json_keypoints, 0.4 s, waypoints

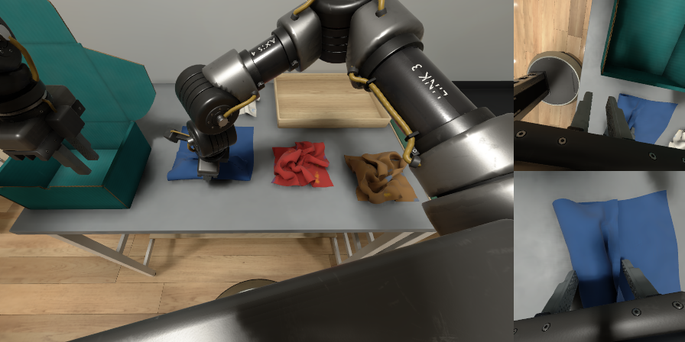R 499 28 36, 38 16 -91, 91 -24 34, 68. L 426 228 203, 0 0 -100, 97 -26 0, 22. Base. Head -14 55. Camera 120 -17 513, 56 -14 -82, -24 -97 0
{"right": {"points": [453.2, 9.0, 145.2, 459.5, 39.0, 21.2, 539.1, 18.0, 51.1]}, "left": {"points": [425.8, 228.0, 323.4, 446.0, 222.6, 203.4, 405.0, 233.5, 203.5]}, "base": [0.0, 0.0, 0.000], "head": [-0.243, 0.961]}

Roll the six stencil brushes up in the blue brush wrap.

{"right": {"points": [455.1, 8.0, 139.0, 463.0, 38.0, 15.6, 539.6, 17.6, 44.4]}, "left": {"points": [425.9, 228.1, 323.3, 446.1, 222.7, 203.3, 405.1, 233.5, 203.4]}}
